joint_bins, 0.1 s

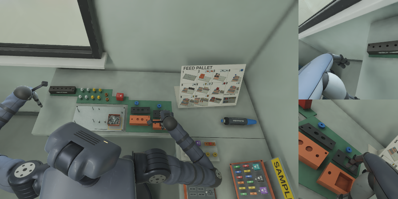R joints -18 56 10 140 35 -80 42, 388 -334 62, 0 0 -100, 99 -12 0, 70, tips 15 4 125, 24 89 126, 6 89 125, -10 40 66, -21 39 60. L joints 63 66 -59 106 47 -86 69, 560 400 148, 0 0 -100, -83 -56 0, 86, tips 15 3 124, 24 -97 125, 7 -97 125, -10 -40 66, -22 -39 59. Torso joints 681. Camera -82 -153 1062, 54 -10 -84, -11 -99 5

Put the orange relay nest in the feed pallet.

126 126 126 127 124 131 127 186 128 128 128 128 128 128 128 128 128 128 128 128 128 128 128 128 128 128 128 128 128 128 228 128 128 128 128 128 128 128 128 128 128 128 128 128 128 128 128
